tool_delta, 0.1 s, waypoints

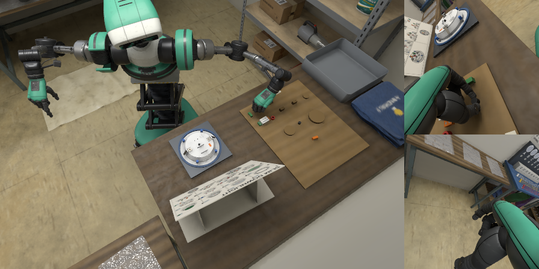R -690 857 651, 0 100 0, 2 0 -100, 55, tips 15 -1 125, 15 94 125, 6 43 74, -10 40 66, -22 39 60. L 259 1045 751, 0 100 0, 80 0 59, 1, tips 15 -36 124, 15 -60 125, 7 -44 71, -10 -40 62, -21 -39 56. Base. Camera 1870, -3 87 50, 100 3 0

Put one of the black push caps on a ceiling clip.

R500500500501501501499t500500500i500500501m500500500r500500500l500500500 L500500492499500501499t500492497i501507498m500500495r500500497l500499497 B500500500
